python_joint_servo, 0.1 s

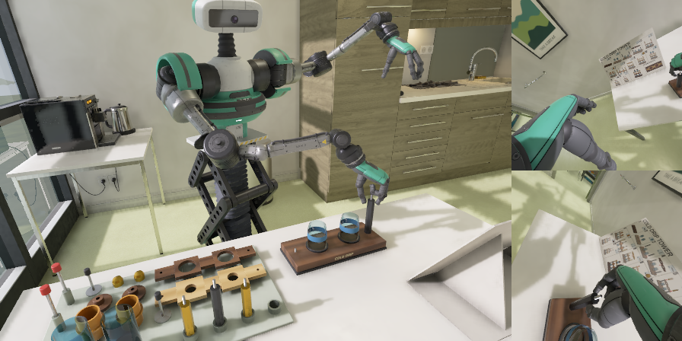R joints 55 0 -58 67 33 -62 13, 559 122 884, 1 -1 -100, 77 64 0, 13, tips 17 27 124, 16 66 126, 6 45 69, -10 42 62, -22 40 56. L joints 88 98 -56 103 93 -81 6, 410 490 1205, 0 0 -100, -100 1 0, 96, tips 15 12 123, 21 -106 124, 4 -106 125, -13 -107 122, -28 -104 102. Torso joints 307. Base. Camera 952 -597 1309, -74 55 -38, 62 79 -5
right.servo_j([0.957, 0.006, -1.005, 1.167, 0.579, -1.076, 0.220])
right.gripper.move(0.013)
right.move_thumb(0.017, 0.027, 0.124)
right.move_index(0.016, 0.066, 0.126)
right.move_middle(0.006, 0.045, 0.069)
right.move_ring(-0.010, 0.042, 0.062)
right.move_little(-0.022, 0.040, 0.056)
left.servo_j([1.536, 1.703, -0.978, 1.798, 1.631, -1.412, 0.111])
left.gripper.move(0.096)
left.move_thumb(0.015, 0.012, 0.123)
left.move_index(0.021, -0.106, 0.124)
left.move_middle(0.004, -0.106, 0.125)
left.move_ring(-0.013, -0.107, 0.122)
left.move_little(-0.028, -0.104, 0.102)
torso.move(0.307)
base.move(0.000, 0.000, 0.000)

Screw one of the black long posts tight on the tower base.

right.gripper.move(0.009)
right.move_thumb(0.003, 0.031, 0.124)
right.move_index(0.029, 0.062, 0.126)
right.move_middle(0.006, 0.045, 0.068)
right.move_little(-0.021, 0.040, 0.056)
